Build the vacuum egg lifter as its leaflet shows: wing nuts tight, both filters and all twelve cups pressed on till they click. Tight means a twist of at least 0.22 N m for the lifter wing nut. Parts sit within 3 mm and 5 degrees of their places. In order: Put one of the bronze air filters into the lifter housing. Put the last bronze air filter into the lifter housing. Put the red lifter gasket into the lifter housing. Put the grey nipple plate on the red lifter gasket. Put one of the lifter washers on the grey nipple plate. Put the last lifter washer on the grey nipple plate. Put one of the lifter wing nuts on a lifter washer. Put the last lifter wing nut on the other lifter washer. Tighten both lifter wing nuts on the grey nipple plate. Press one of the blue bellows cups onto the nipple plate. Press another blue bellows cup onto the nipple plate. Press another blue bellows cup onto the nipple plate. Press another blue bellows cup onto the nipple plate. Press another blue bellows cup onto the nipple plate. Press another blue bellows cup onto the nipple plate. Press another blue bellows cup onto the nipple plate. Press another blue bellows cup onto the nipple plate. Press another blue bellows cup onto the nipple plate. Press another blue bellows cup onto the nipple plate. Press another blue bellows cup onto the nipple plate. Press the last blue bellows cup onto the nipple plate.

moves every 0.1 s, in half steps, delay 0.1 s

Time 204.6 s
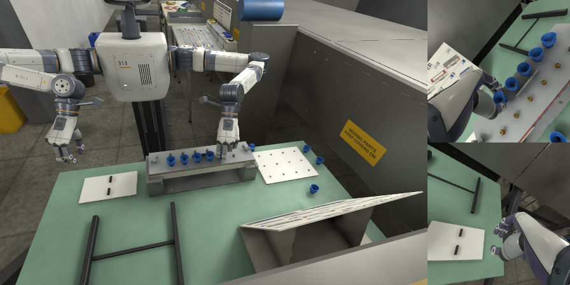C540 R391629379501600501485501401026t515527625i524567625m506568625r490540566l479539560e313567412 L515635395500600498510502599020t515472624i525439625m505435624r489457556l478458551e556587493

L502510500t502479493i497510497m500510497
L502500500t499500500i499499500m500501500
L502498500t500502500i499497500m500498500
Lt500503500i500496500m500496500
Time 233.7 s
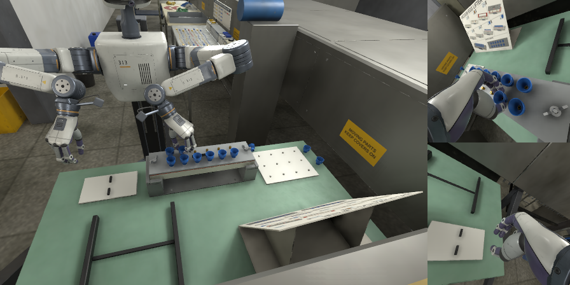C540 R391629379501600501485501401026t515527625i524567625m506568625r490540566l479539560e313566412 L478635398501600499410501544020t514471623i525437624m506434624r490457556l478458551e526563444

L500510502t502480494i498509498m500510497
L500500500t500501500i501500500m500501500
L500498500t500502500i500498500m500499500
Lt500504500i500496500m500497500
Lt500507500i500493500m500493500r500501502l500501501
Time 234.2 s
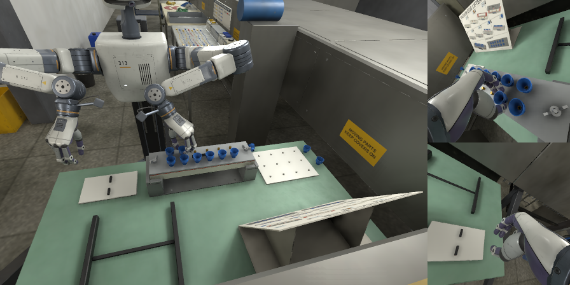C540 R392629378500600501485501401026t515527625i524567625m506568625r490540566l479539560e313567412 L478635398500600500410500544025t514474624i525435625m506432625r490457556l478458551e526563444

Lt501508500i499492500m500492500r500501504l500500503
Lt501505500i499495500m500496500l500501504
L500492500t501504501i499496501m500498501r500501506l501503504
L500478500l501502505
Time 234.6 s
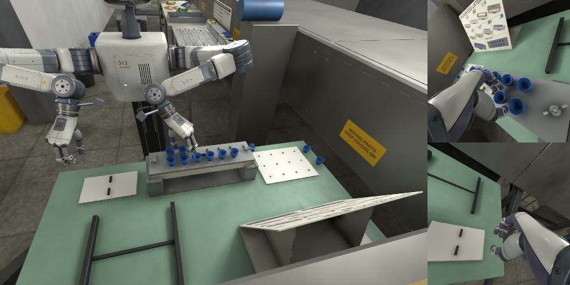C540 R391629378501600501485501401026t515527625i524567625m506568625r490540566l479539560e313566412 L478635398500600500410500544040t515481624i524427625m506425625r490458559l478459554e526563444

L507454504500498500500t500501500r500501504e509472519
L522430513500494500500r500500502e515456536
L546430530500486500500r500500502l500500501e526442556
L574456550500478500500e543462570
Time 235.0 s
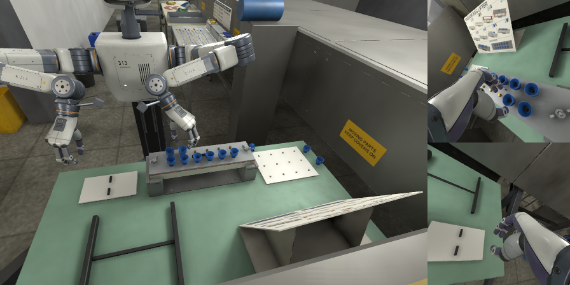C540 R391629378501600501485501401026t515527625i524567625m506568625r490540566l479539560e313566412 L480625400500600500409500541043t515482624i524425626m506424626r490459565l478461559e527558447

L591486565500472500500e560488578
L601506571500470500500l501500501e567514583
L603512570502470500500e566524587
L602514568502468500500e562532590
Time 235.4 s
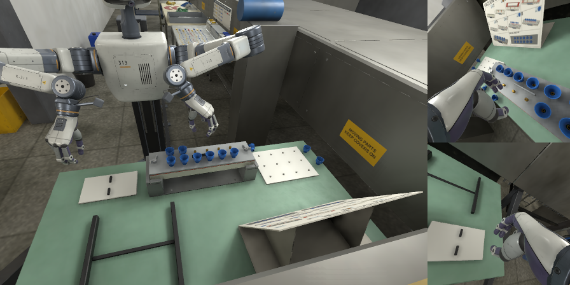C540 R391629378501600501485501401026t515527625i524567625m506568625r490540566l479539560e313566412 L496622411500600500404500526043t515482624i524425626m506424626r490459566l478461559e538554462

L598522565502470500500e556538589
L593536564500470498500e549546587
L584560558500474498500e540556573
L569582549500478500500e532566558
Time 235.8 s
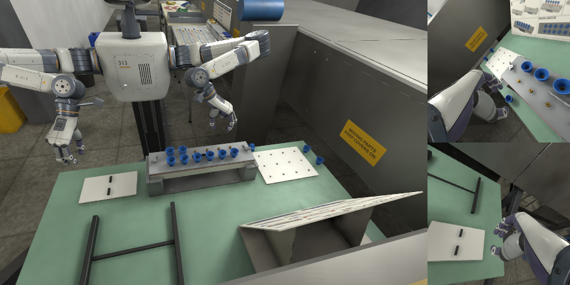C540 R391629378501600501485501401026t515527625i524567625m506568625r490540566l479539560e313566412 L517628425500600500400500503043t515482624i524425626m506424626r490459566l479461560e549562480

L549598534502484500500
L530604522
L514590509500496498500
L505566503
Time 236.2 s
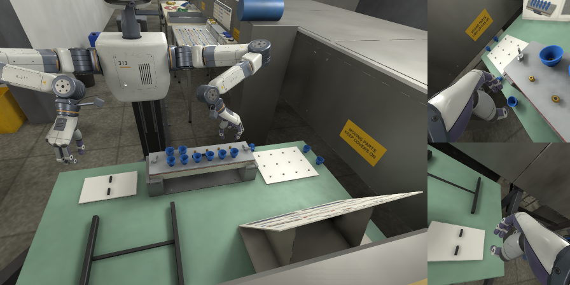C540 R391629378501600501485501401026t515527625i524567625m506568625r490540566l479539560e313566412 L526647432500600500400500494043t515482624i524425626m506424626r490459566l479461560e554573488

L502538500
L500516500
hold
hold
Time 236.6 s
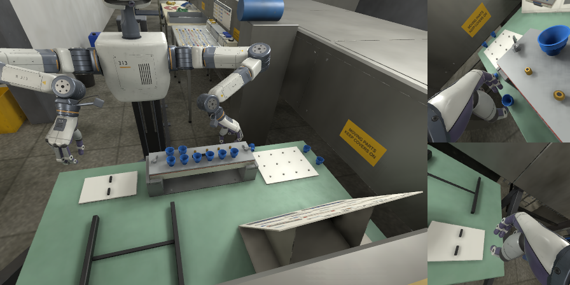C540 R391629378501600501485501401026t515527625i524567625m506568625r490540566l479539560e313566412 L527654432500600500400500494043t515482624i524425626m506424626r490459566l479461560e554577486

hold
L500500500
L500506500
L500514500
L500524500
L500534500e500522492
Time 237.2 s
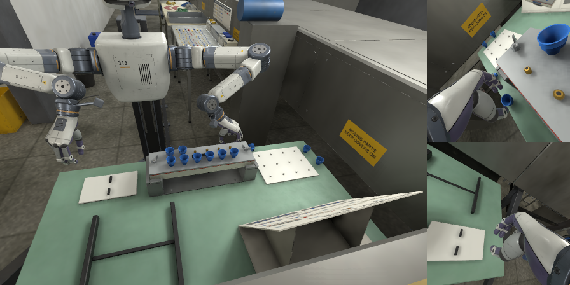C540 R391629378501600501485501401026t515527625i524567625m506568625r490540566l479539560e313566412 L527654432500600500400500494043t515482624i524425626m506424626r490459566l479461560e554577486

L500536500
L500532500
L500520500500498500500
L500510502
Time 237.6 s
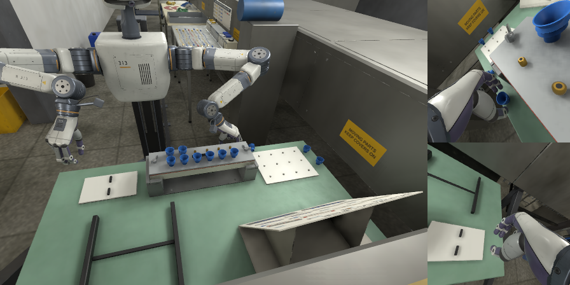C540 R391629378501600501485501401026t515527625i524567625m506568625r490540566l479539560e313566412 L527660432500600500400500494043t515482624i524425626m506424626r490459566l479461560e554581484

hold
hold
L500500500t500489501i500513500m500512500
hold
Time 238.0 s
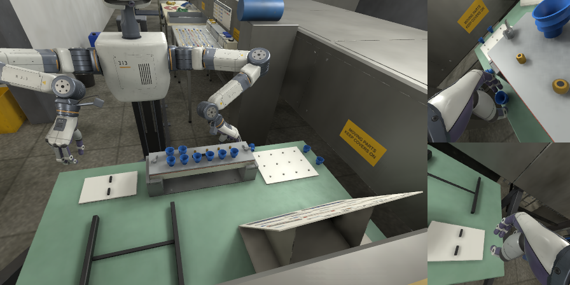C540 R391629378501600501485501401026t515527625i524567625m506568625r490540566l479539560e313566412 L527662432500600500400500493042t515482624i524425626m506425626r490459566l479461560e554581483

Lt500488500m500513499
Lt500498499m500502499
Lt501486496i499507498m500506497r500500499l500500499
Lt502473491i498513496m500511495r500500497l500500497
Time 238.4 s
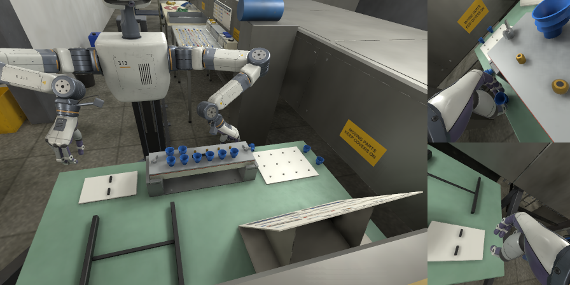C540 R391629378501600501485501401026t515527625i524567625m506568625r490540566l479539560e313566412 L527662432500600500400500493025t515475625i524436626m506435626r490459566l479461560e554581483

Lt504465486i497517493m499516493l501500497
Lr500500497
L500492500i497518494m499517493r500500497l501499497
L500478500t503469487i497517494
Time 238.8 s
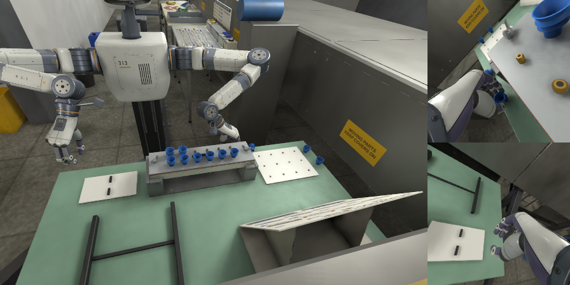C540 R391629378501600501485501401026t515527625i524567625m506568625r490540566l479539560e313566412 L527662432500600500400500493018t515470624i524438625m505436625r490459563l479461557e554581483

L498454499500502500500r500500497l500500498
L495428495i497517493r500500497l500500498
L485410487500506500500e497466507
L469402474500512500500r500499497l500499498e491456488
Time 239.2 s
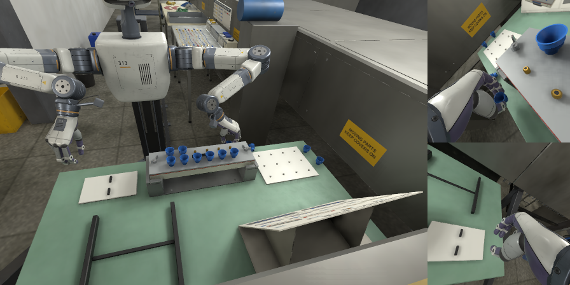C540 R391629378501600501485501401026t515527625i524567625m506568625r490540566l479539560e313566412 L526652431500600500400500494018t515470624i524438625m505436625r490460559l479460553e555579486

L451406460500520500500
L436422447502526500500
L424440438502530500500r500499499l500499499
L416458432500532500500e458458417
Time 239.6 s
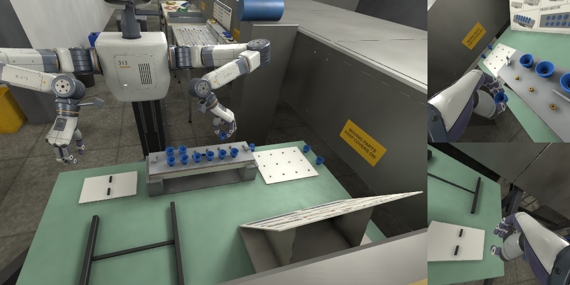C540 R391629378500600501485501401026t515527625i524567625m506568625r490540566l479539560e313566412 L518636425500600500400500505017t515470624i524438625m505436625r490459557l479460552e552570480

L414470430500534500500e452462419
L411476429500536502500e446468420
L414478430500534502500e448476428
L418482433499532502500t503470488r499499499e450480436
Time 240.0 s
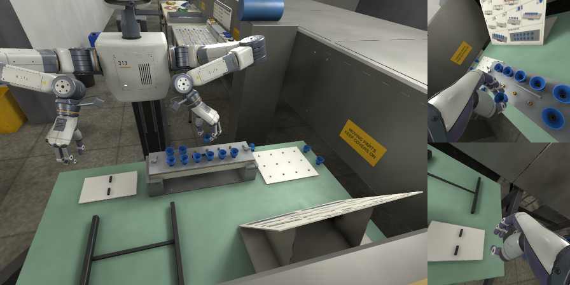C540 R391629378500600501485501401026t515527625i524567625m506568625r490540566l479539560e313567412 L499629409500600501405500531017t515470624i524438625m505436625r490458556l478459551e542563464

L439494451498524500500
L467514473
L492522494500504500500
L502516500
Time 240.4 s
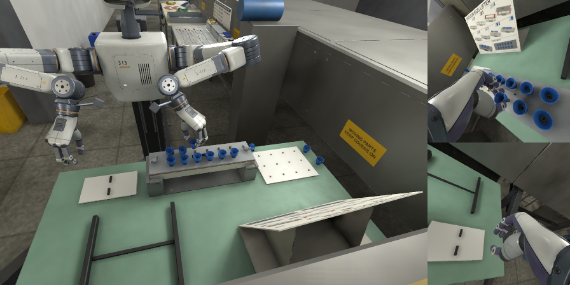C540 R391629378501600501485501401026t515527625i524567625m506568625r490540566l479539560e313566412 L488629401500600501410500543018t515470624i524438625m505436625r490457556l478459551e534560454

hold
Lt502470488i497516494m500515493
hold
hold
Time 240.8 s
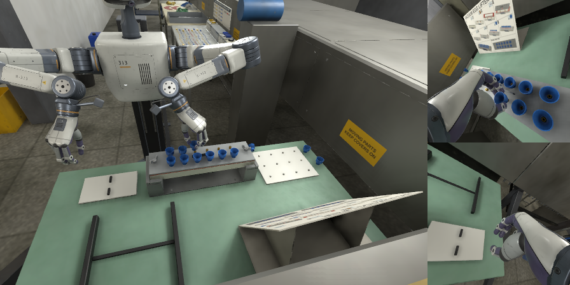C540 R391629378501600501485501401026t515527625i524567625m506568625r490540566l479539560e313566412 L489630401500600501410500544020t515472624i524438625m506435625r490457556l478459551e535562453

L502506501
L504512501t503467487i498517494m500517493
L504516501
L504514501
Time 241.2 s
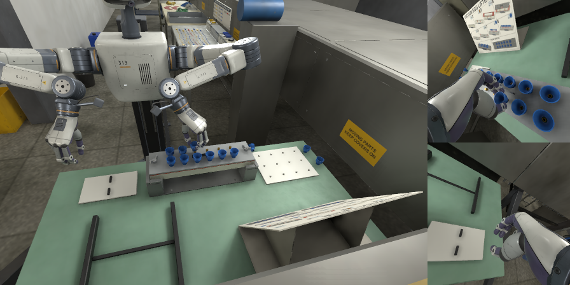C540 R391629378501600501485501401026t515527625i524567625m506568625r490540566l479539560e313566412 L489631401500600501410500544021t515472624i524438626m506435626r490457556l478459551e535562453

L504514501
L502514501
L500510500t503469488i496516494m499517492
hold
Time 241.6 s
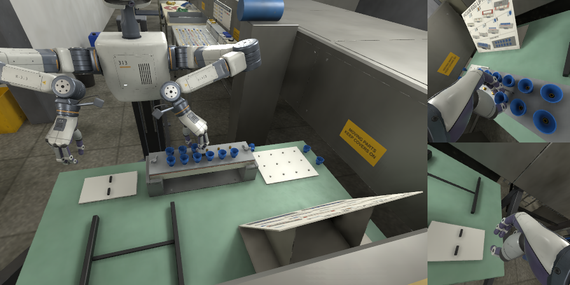C540 R391629378501600501485501401026t515527625i524567625m506568625r490540566l479539560e313566412 L490634401500600501410500544021t515472624i525438626m506435626r490457556l478459551e535564453

Lt503470488i497515494
Lt503469488i497516494
Lt503468487
L500504500t504461482i496520492m499520490
